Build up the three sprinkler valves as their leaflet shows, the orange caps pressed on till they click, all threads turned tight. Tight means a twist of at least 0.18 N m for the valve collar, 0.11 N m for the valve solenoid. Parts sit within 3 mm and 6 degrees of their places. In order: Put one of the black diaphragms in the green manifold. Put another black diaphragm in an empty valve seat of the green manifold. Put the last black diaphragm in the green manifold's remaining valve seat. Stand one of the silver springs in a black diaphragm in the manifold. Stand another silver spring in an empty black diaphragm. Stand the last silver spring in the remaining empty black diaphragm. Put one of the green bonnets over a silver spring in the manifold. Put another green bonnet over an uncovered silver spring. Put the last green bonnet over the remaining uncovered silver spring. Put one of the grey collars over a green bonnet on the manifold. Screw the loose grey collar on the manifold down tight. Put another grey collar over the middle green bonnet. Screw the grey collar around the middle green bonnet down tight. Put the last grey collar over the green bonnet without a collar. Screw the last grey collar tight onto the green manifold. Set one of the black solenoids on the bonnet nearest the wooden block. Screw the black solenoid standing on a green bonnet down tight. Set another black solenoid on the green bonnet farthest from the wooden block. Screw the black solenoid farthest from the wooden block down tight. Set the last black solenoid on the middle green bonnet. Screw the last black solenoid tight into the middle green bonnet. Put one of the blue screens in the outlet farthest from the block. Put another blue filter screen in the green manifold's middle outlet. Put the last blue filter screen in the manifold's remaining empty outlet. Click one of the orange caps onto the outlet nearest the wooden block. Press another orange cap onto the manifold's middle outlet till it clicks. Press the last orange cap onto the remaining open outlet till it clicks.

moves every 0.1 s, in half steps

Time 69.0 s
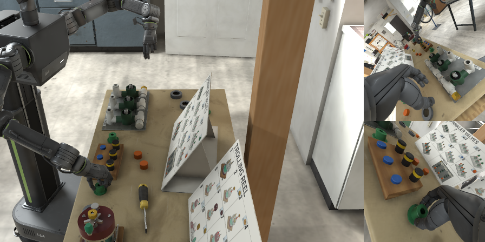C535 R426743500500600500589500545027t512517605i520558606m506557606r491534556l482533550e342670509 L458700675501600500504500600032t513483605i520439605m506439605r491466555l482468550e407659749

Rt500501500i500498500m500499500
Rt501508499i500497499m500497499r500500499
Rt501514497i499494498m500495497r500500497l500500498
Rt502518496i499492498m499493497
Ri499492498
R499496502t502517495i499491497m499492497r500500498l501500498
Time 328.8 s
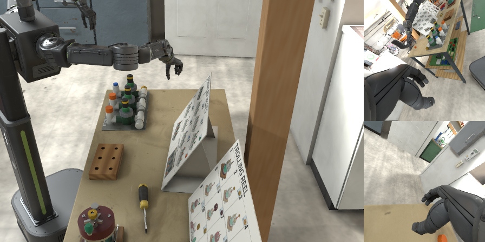C535 R488724670500600500564500577050t512508604i520571606m505571606r492534555l482533550e444661585 L372700764500600500421500561032t513483605i520439605m506439605r491466555l482468550e283659766

R523502482500504500500
R549506467500508500500
R573512452500512500500
R595516438500516500500
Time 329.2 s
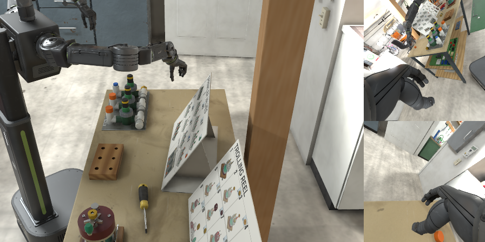C535 R494725666500600500566500575050t512508604i520571606m505571606r492534555l482533550e444662584 L372700764500600500421500561032t513483605i520439605m506439605r491466555l482468550e283659766

R607522432500518500500
R612528428501520498500
R610536427500520497500e512526531
R604544432500520497500e514530545
